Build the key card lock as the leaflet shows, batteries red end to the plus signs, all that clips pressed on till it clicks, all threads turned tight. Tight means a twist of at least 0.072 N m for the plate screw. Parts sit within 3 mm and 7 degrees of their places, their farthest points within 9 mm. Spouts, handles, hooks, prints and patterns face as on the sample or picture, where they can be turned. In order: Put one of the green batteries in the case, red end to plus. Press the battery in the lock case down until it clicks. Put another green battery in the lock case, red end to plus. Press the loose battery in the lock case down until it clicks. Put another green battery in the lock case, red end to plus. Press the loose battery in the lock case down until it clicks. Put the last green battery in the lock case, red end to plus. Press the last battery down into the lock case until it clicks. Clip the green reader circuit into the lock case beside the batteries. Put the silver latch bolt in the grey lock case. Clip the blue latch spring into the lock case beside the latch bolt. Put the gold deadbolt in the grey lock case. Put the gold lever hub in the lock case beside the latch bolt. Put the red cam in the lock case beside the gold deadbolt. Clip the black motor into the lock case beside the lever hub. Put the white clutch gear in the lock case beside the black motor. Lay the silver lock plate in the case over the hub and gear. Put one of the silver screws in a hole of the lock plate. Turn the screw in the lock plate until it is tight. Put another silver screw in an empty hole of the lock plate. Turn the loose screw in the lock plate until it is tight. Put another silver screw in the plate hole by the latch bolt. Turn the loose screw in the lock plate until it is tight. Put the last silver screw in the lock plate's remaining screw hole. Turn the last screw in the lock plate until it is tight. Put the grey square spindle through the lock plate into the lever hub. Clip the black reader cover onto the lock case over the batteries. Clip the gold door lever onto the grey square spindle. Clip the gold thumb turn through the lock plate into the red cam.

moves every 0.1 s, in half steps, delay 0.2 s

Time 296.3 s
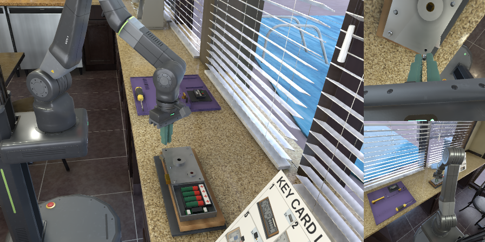C530 R493648463500600500430500428008e435527499

hold
hold
hold
hold
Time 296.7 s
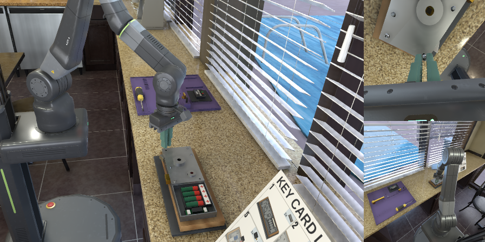C530 R493650463500600500431500428008e436527499

hold
R497500504
hold
R497498504
R497498504
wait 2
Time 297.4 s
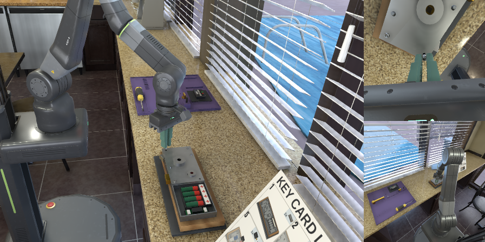C530 R492650463500600500431500428008e436527499

R498502501
R498508501
R498512501
R498512501
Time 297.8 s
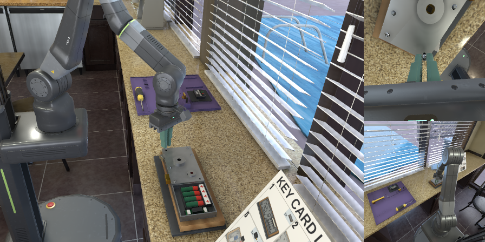C530 R492650463500600500431500428008e436527499

R498512501
R496512502
hold
R498500501
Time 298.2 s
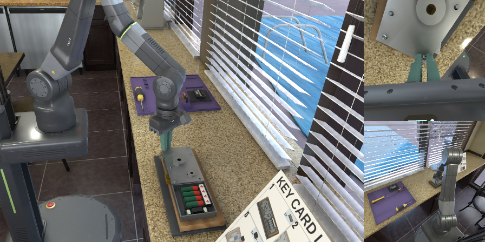C530 R492654463500600500431500428008e438529498

hold
hold
R498500501500544500500
R498500501500590500500
R498500501500606500500
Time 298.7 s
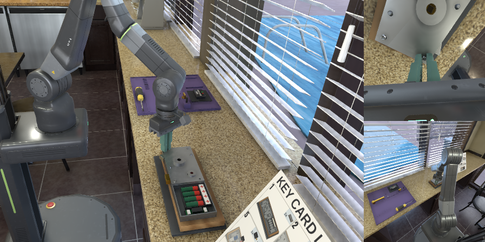C530 R492654463500600500431500428008e438529498

R498500501500608500500
R498500501500608500500
R496500502498608501500
R496500502498608501500
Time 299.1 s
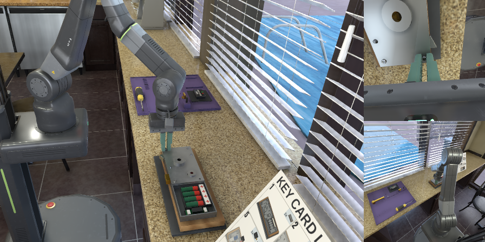C530 R493654463500600500400500491008e438529498

R496500502500608500500
R496500502500606500500
R496500502500606500500
R496500502500608500500
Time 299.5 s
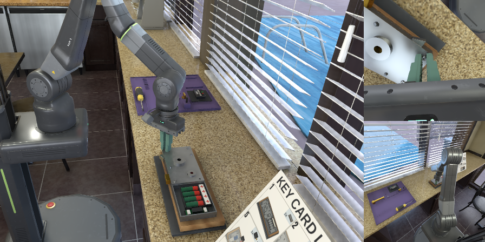C530 R493654463500600500432500573008e438529498

R496500502500608500500
R496500502500608500500
R496500502500608500500
R496500502500608500500
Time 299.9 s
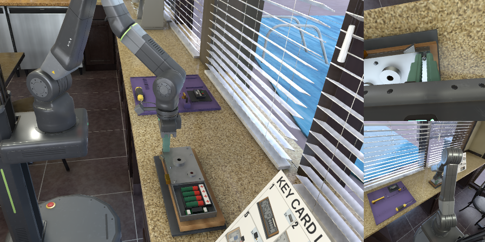C530 R493654463500600500505500600008e438529498

R496500502500608500500
R496500502500608500500
R496500502500606500500
R496500502500606500500
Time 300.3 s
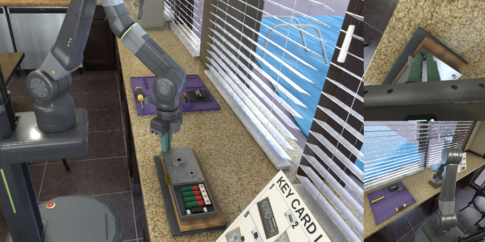C530 R493654463500600500575500566008e438529498

R497500504502608499500
R497500504502608499500
R497498504500608500500
R497498504500608500500
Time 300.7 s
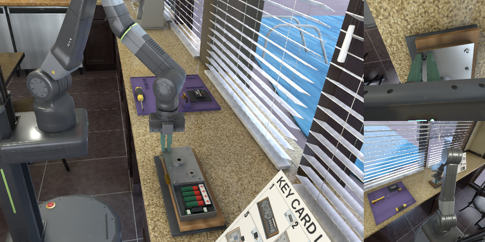C530 R493654463500600500600500492008e438529498

R497498504500608500500
R497498504500608500500
R496498502500608500500
R498498501500606500500
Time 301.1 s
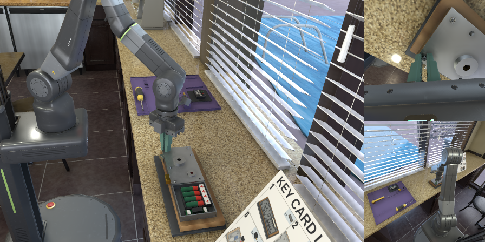C530 R492654463500600500571500429008e438529498

R498498501500600500500
R498498501500564500500
hold
hold
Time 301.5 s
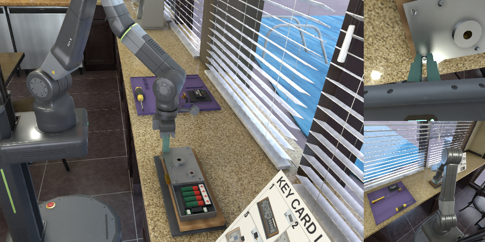C530 R492654463500600500494500400008e438529498

R498498501499500498500
hold
hold
R498498501500498500510
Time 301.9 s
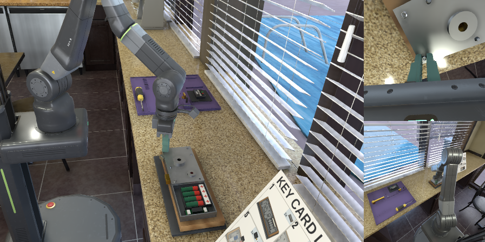C530 R492654463500600500490500400008e438529498

R498498501500488500506
R498498501500450500500
R498498501500412500500
R497498504500394500500
